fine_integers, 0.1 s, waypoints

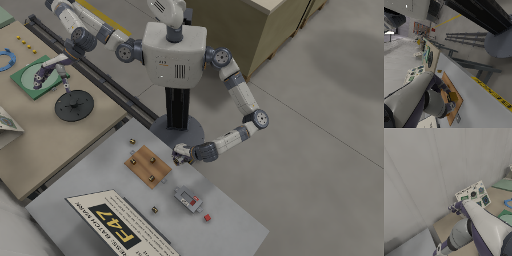R 412 -425 427, 74 -3 -67, 3 -100 9, 96, tips 15 -12 123, 21 106 124, 4 106 125, -13 107 122, -28 104 102. L 507 63 69, 35 -40 -85, 75 66 0, 9, tips 15 -30 125, 16 -64 126, 6 -44 64, -10 -41 57, -21 -41 52. Base. Camera 1008 122 1251, -50 0 -86, -9 100 5
41221,-42474,42715,28093,1023,12474,9600,1494,-1202,12307,2112,10564,12424,395,10632,12533,-1255,10668,12163,-2814,10436,10223,50688,6259,6891,10791,23883,-3093,920,1542,-2958,12455,1590,-6361,12568,643,-4396,6426,-967,-4104,5728,-2146,-4061,5199,0,0,0

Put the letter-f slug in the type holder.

41208,-42461,42730,28086,1025,12473,9600,1492,-1200,12307,2112,10562,12425,393,10631,12533,-1256,10666,12164,-2814,10435,10224,52537,6751,6889,7693,24839,-2220,0,1620,-4127,12163,1732,-5208,12248,643,-4496,6226,-1049,-4137,5622,-2116,-4064,5187,17,34,-3
